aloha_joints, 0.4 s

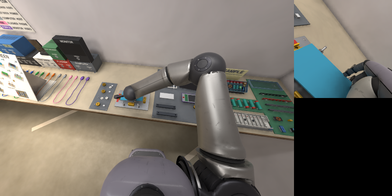R joints 114 2 53 105 65 62 -62, 472 88 61, 2 0 -100, 100 -9 2, 45, tips 12 0 105, 12 78 105, 5 38 53, -8 36 47. Torso joints 764. Base. Head 2 58. Camera 120 2 598, 53 2 -85, 4 -100 0
[1.989, 0.041, 0.923, 1.830, 1.130, 1.085, -1.084, 0.56, 0.012, 0.000, 0.105, 0.012, 0.078, 0.105, 0.005, 0.038, 0.053, -0.008, 0.036, 0.047, 0.764, 0.000, 0.000, 0.000, 0.043, 1.010]

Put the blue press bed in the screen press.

[1.909, 0.004, 0.866, 1.792, 1.043, 1.059, -1.021, 0.37, 0.015, 0.036, 0.101, 0.016, 0.042, 0.100, 0.005, 0.037, 0.054, -0.008, 0.035, 0.048, 0.763, 0.000, 0.000, 0.000, 0.043, 1.010]
